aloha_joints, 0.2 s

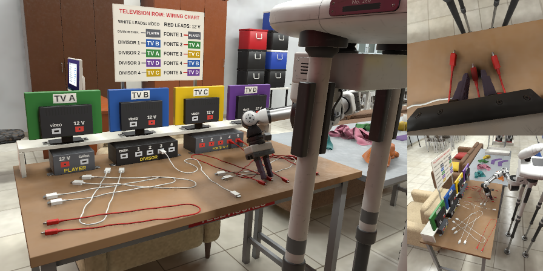R joints 74 91 -105 131 104 -96 -128, 480 -69 17, -49 -4 -87, -8 100 0, 27. Torso joints 636. Base. Camera -399 771 467, 82 -52 -25, -53 -85 3
[1.293, 1.589, -1.839, 2.279, 1.815, -1.678, -2.242, 0.24, 0.636, 0.000, 0.000, 0.000]

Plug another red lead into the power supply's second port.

[1.296, 1.582, -1.849, 2.279, 1.797, -1.670, -2.245, 0.00, 0.636, 0.000, 0.000, 0.000]
